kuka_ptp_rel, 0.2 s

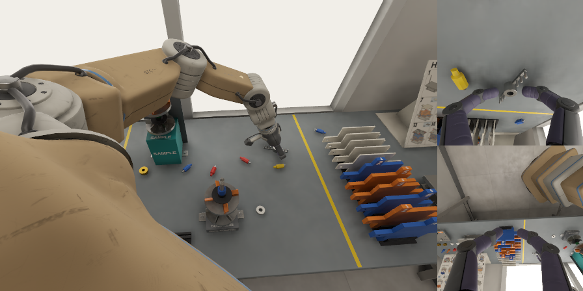R joints 126 58 -98 124 -84 23 24, 352 -299 312, 18 18 -97, -71 70 0, 24, tips 0 -21 146, 0 20 147. L joints 74 31 -106 62 -37 -5 8, 552 278 5, 39 -17 -91, 40 92 0, 36, tips 0 27 130, 0 -26 131. Torso joints 565. Base. Head 48 50. Camera 70 57 610, 43 48 -77, 74 -67 0

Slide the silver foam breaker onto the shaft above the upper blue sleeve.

L: PTP_REL {A1 -0.09, A2 0.09, A3 -0.01, A4 0.11, A5 0.09, A6 -0.07, A7 -0.02}
L: GRIP(29.4)
L: SET_thumb({thumb_x 0.0, thumb_y -7.5, thumb_z -0.4})
L: SET_index({index_x 0.0, index_y 6.1, index_z 0.4})
